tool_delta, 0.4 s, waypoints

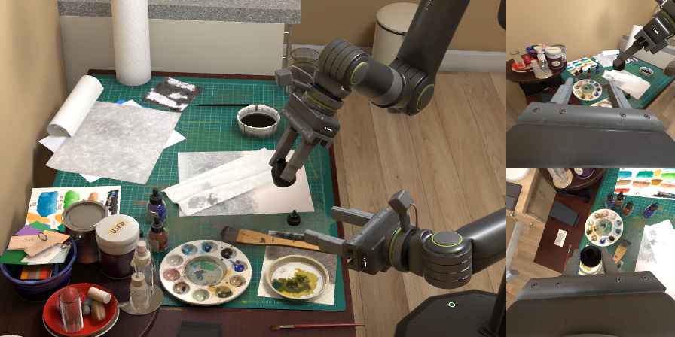R 84 874 1175, -45 84 -30, -38 12 92, 38. L 146 860 1007, -77 23 60, 61 1 79, 65. Camera 1118, 2 60 80, 100 -4 0

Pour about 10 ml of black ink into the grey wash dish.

R456607498480490505490 L500500500500500500500
